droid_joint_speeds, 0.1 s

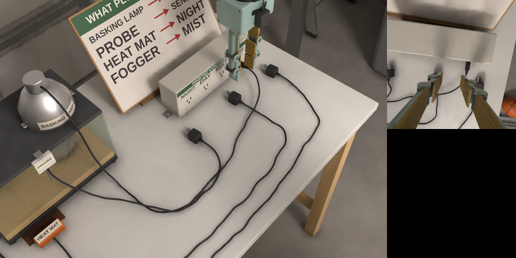R joints 15 50 93 0 36 -15, 845 -222 91, 1 0 -100, 0 -100 0, 50. Torso joints 163. Camera 299 456 943, 46 -41 -79, -71 -70 -6

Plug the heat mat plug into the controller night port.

[-0.13, -0.01, 0.23, -0.02, -0.24, 0.24, 0.72, 0.000]
